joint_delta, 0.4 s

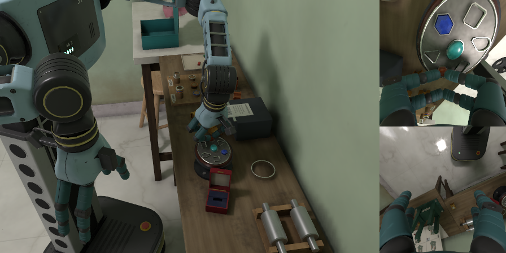R joints 6 104 1 128 -75 86 127, 350 -343 264, 0 0 -100, 0 100 0, 112, tips 19 -66 131, 19 66 131, -19 66 131, -19 -66 131. L joints 82 21 -105 88 -91 83 -61, 419 78 69, -17 14 -97, -63 -77 0, 5, tips 19 10 108, 19 -11 108, -19 -6 107, -19 6 107. Torso joints 757. Base. Camera 620 -629 717, -26 72 -64, 95 32 -1

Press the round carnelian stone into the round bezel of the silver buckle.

R500501503500502501500500 L505499503501509513499495t500493497i500511496m500505496r500495496 T499 B500500500
